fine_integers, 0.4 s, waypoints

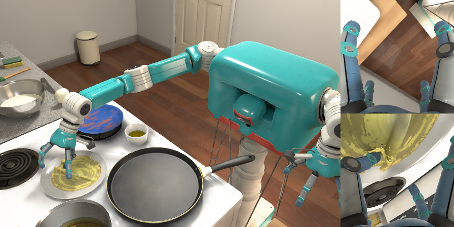R 755 -304 42, 58 6 -81, 81 -1 58, 66, tips 0 -42 124, 94 0 110, 0 37 123, -96 0 109. L 329 332 149, 0 0 -100, 0 -100 0, 126, tips 0 73 123, 73 0 123, 0 -73 123, -73 0 123. Camera 936 430 731, -56 -58 -59, -73 69 1
75546,-30412,4195,18828,18900,6652,6567,0,-4171,12412,9420,0,11037,0,3736,12300,-9628,0,10854,32869,33221,14919,31413,-6,-25,12610,0,7273,12311,7281,0,12308,0,-7280,12308,-7280,0,12308

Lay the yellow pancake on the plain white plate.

73949,-30250,7951,18814,18941,6637,6654,0,-4090,12336,9682,0,10775,0,3747,12294,-9635,0,10878,32949,33258,15018,31416,-3,-11,12610,0,7274,12311,7281,0,12307,0,-7281,12308,-7280,0,12308
